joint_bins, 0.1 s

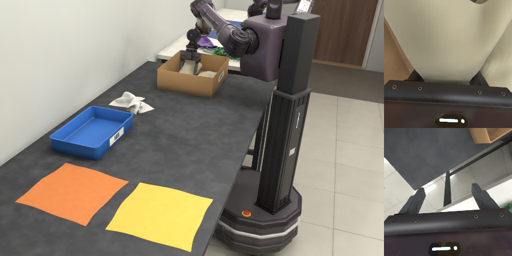R joints 150 61 -126 138 -83 30 69, 330 -241 172, 0 0 -100, 100 2 0, 90. L joints 113 -8 -137 72 -71 41 96, 509 75 38, -15 31 -94, -89 -45 0, 67. Torso joints 635. Base. Camera -1063 1705 845, 61 -65 -45, -71 -70 6

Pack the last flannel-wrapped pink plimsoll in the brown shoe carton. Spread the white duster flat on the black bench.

128 128 128 128 128 128 128 209 127 128 129 129 128 126 130 132 128 128 128 128
